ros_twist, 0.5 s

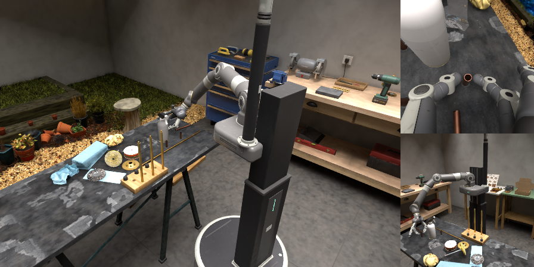R 762 39 44, 17 69 -70, 98 -14 10, 23, tips 0 -24 175, 30 105 171, 0 22 178, -30 104 171. Base. Camera -718 991 1024, 66 -56 -51, -64 -77 3

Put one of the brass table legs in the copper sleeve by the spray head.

twist: {linear: {x: 0.000, y: -0.008, z: 0.039}, angular: {x: 0.00, y: 0.00, z: 0.00}}
gripper: {position: 0.026}
thumb: {thumb_x: 0.000, thumb_y: 0.000, thumb_z: 0.000}
index: {index_x: 0.000, index_y: 0.025, index_z: -0.019}
middle: {middle_x: 0.000, middle_y: 0.000, middle_z: 0.000}
ring: {ring_x: 0.000, ring_y: 0.026, ring_z: -0.019}
cmd_vel: {linear: {x: 0.000, y: 0.000}, angular: {z: 0.000}}
